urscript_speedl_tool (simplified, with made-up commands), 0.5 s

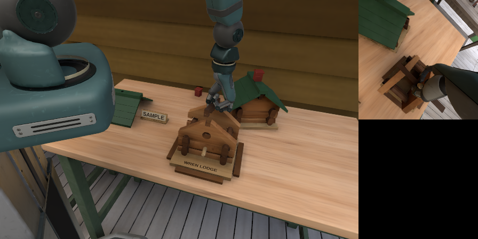R 99 369 608, -57 80 20, 75 60 -26, 0, tips 24 51 119, 23 71 99, 5 40 64. Base. Camera 1375, 1 57 82, 100 -2 0

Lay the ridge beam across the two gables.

speedl(in_tool([0.004, 0.011, 0.015, 0.00, -0.03, -0.04]), a=5)
rq_move(255)
set_thumb([0.007, -0.002, 0.000])
set_index([0.000, 0.000, 0.000])
set_middle([0.000, 0.000, 0.000])
set_base([0.000, 0.000, 0.000])
